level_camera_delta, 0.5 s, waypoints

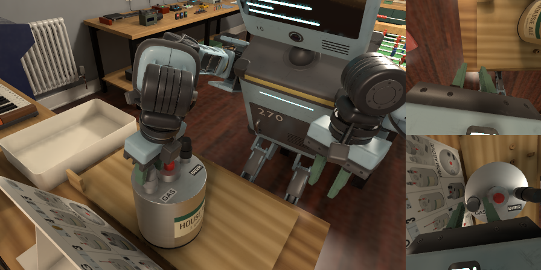R -89 384 375, -21 97 14, 56 1 83, 42. L 249 356 330, 0 100 0, -63 1 77, 30. Base. Camera 1432, 3 61 80, 100 -5 0

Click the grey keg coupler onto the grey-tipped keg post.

R483465528497493495500 L500500500 B500500500
